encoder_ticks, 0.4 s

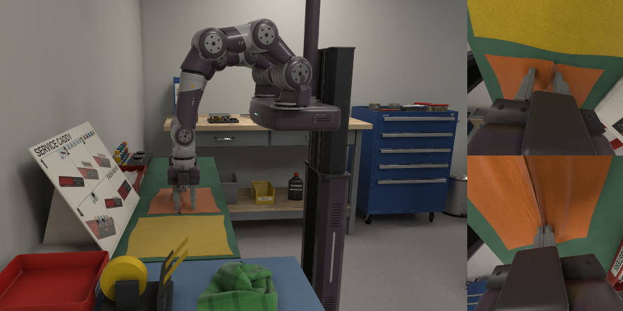R joints -38 64 21 71 0 25 -49, 414 90 14, 0 0 -100, 100 -4 0, 3. L joints 14 46 42 82 -2 11 74, 407 276 17, -1 0 -100, 100 -7 -1, 40. Torso joints 846. Base. Camera 389 1393 431, -12 -97 -22, -99 12 1
1612,2777,2283,2851,2046,2329,1489,3,2205,2573,2523,2978,2024,2169,2893,40,846,0,0,2048

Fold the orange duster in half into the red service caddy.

1613,2783,2284,2849,2051,2328,1486,0,2204,2585,2522,2968,2024,2167,2894,40,846,0,0,2048
